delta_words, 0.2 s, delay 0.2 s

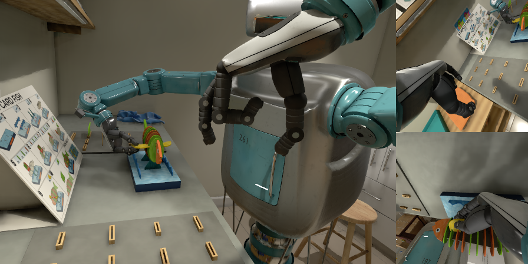R -177 284 761, 91 1 -41, 5 99 14, 0, tips 15 38 124, 24 52 126, 6 54 125. L 61 83 269, 0 100 0, 99 0 -15, 44, tips 15 -6 121, 15 -87 122, 6 -44 74. Base. Camera 399, 3 28 96, 100 -9 0

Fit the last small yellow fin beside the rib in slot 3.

R right 2 up 4 away 1 tipleft 5t501504499i499497498m501499500 L right 0 open 1t500500500i500500500m500500499
